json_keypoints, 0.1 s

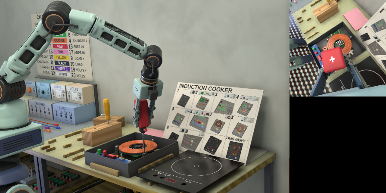R 395 -343 183, 14 39 -91, 94 -33 0, 41. Base. Camera -723 -1419 613, 71 67 -21, 67 -74 -7
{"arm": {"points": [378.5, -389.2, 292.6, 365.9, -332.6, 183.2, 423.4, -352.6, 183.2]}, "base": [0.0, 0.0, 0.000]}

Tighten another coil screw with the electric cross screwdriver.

{"arm": {"points": [381.3, -390.1, 295.6, 371.6, -336.1, 186.2, 417.7, -349.0, 186.2]}}
